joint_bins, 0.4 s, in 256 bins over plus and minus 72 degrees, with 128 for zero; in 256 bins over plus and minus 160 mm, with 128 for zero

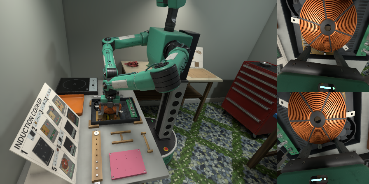R joints 80 -4 -105 86 80 -77 9, 471 151 60, 0 -2 -100, 99 -12 0, 81. L joints 94 57 -122 115 78 -63 -36, 489 303 61, 1 0 -100, -99 13 -1, 80. Torso joints 682. Base. Camera 561 1035 661, -27 -82 -50, -96 24 12

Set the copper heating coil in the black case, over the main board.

127 128 128 127 128 128 128 187 128 127 128 127 127 128 128 185 128 128 128 128
